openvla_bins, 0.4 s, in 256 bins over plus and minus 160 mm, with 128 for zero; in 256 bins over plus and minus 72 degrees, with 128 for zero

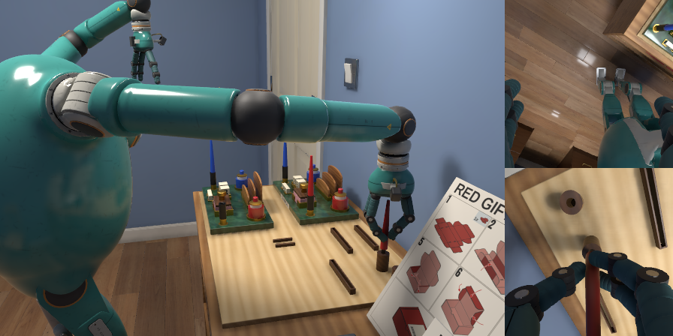R 286 137 874, 3 95 31, -99 -2 14, 3, tips 0 -10 145, 12 8 147, -12 11 146. L -347 -296 1351, 3 95 30, 63 21 -74, 126, tips 0 75 145, 12 -74 147, -12 -74 147. Base. Camera 507, -3 -95 -31

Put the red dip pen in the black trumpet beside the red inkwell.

126 101 120 128 128 128 0 128 128 128 128 128 128 128 128 128 128 128 128 128 128 128 255 128 128 128 128 128 128 128 128 128 128 128 128
